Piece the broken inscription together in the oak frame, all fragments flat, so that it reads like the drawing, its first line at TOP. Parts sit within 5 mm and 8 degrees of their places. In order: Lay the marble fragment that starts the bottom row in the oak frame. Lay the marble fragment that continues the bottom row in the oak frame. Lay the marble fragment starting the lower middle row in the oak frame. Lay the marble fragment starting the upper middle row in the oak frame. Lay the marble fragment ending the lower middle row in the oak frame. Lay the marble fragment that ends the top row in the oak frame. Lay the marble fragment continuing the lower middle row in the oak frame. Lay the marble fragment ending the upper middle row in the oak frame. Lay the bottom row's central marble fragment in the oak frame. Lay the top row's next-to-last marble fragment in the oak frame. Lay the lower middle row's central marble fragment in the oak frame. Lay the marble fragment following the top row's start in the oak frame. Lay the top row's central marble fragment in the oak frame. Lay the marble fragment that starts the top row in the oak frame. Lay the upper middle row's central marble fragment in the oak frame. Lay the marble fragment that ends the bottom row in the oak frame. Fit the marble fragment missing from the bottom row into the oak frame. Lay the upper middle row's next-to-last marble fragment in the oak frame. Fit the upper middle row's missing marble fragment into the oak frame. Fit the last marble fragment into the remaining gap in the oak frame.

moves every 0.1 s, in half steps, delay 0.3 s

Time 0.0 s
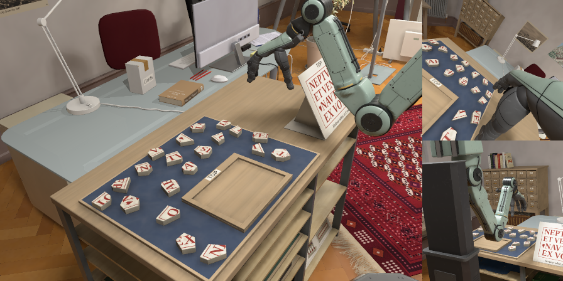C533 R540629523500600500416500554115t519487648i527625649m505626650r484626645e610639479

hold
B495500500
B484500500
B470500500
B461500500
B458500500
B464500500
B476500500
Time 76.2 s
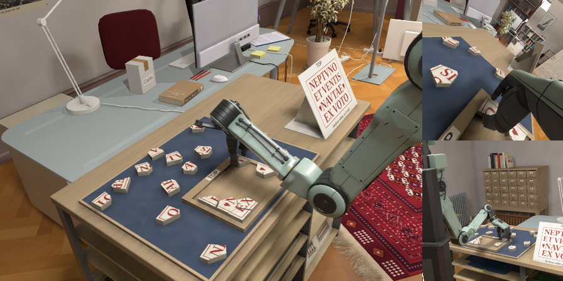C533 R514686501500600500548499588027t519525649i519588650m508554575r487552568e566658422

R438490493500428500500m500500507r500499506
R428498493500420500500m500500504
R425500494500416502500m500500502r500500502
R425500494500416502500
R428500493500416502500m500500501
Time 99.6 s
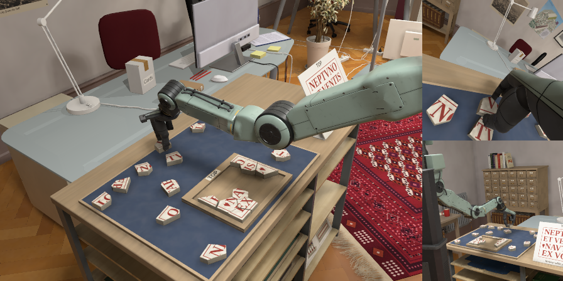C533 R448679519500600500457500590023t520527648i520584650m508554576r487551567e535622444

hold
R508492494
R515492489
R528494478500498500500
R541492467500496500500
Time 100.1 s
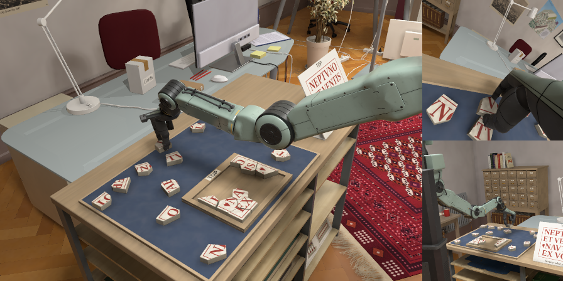C533 R448680519500600500457500590023t520527648i520584650m508554576r487551567e536622444

R549492458500494500500
R557494452
R562498449499496498500
R565500446499494498500
R572502441499492498500
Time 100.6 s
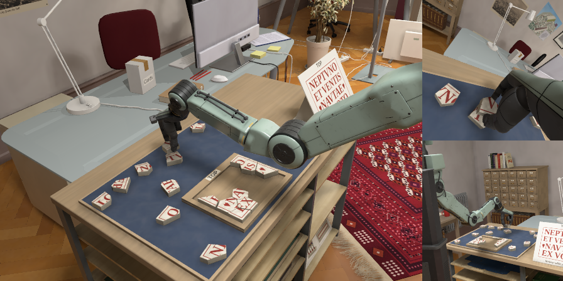C533 R457677512499600501454499589023t520527648i520584650m508554576r487551567e544635438

R580502435498492500500
R587500431498492500500
R595500424499492498500
R600502419499492498500
R602502418499492498500
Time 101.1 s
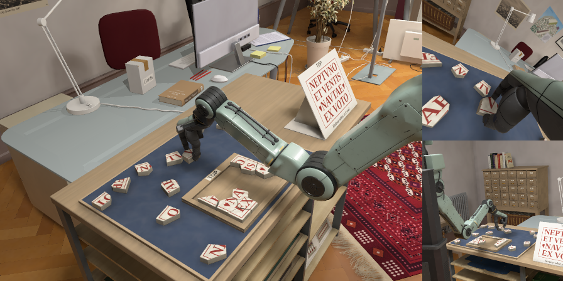C533 R476677496499600501449499586023t520527648i520584650m508554576r487551567e561651426

R605502416499490498500
R603502416497490497500
R598504421497492497500
R587506431499494498500
R564512448499494498500
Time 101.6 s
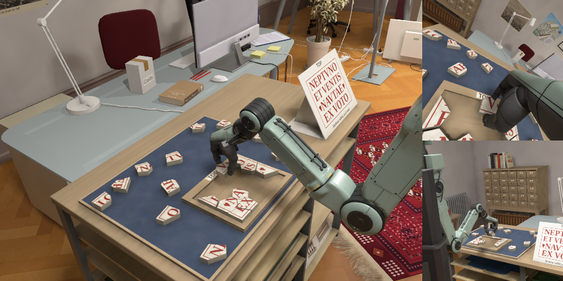C533 R503677475499600502443498582023t520527648i520584650m508554576r487551567e586663409

R539520466
R518520484
R505514495
R500508500
hold
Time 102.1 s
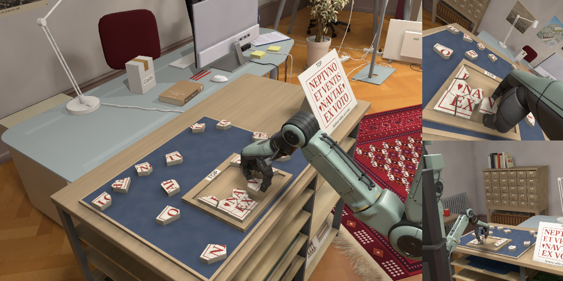C533 R524679458500600501438499578023t520527648i520584650m508554576r487551567e606666394

hold
hold
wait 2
R500502502500498502500
R500506502497496503500
R500512500497498503500
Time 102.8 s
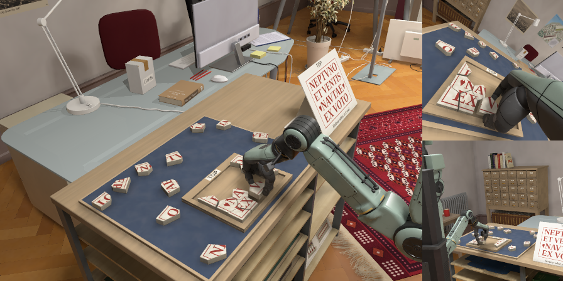C533 R524682458501600500438500578023t520527648i520584650m508554576r487551567e608666393

R500516500
R499516498
R499514496
R499510496
R499504494
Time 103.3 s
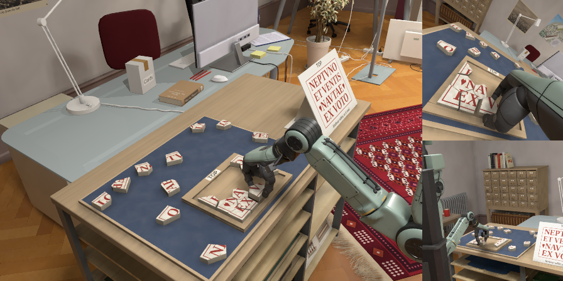C533 R524684458499600499437500577023t520527648i520584650m508554576r487551567e609666392

R499502496
hold
hold
R500500500
hold
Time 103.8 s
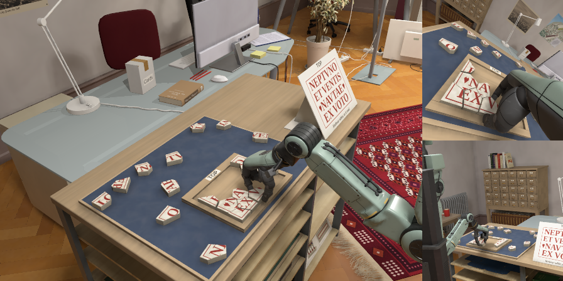C533 R524687457499600499437500577023t520527648i520585650m508554576r487551567e610666391

R500500498
hold
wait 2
R500500500t501509499i501491499
R500502500t500499500i500499500
Ri500501500
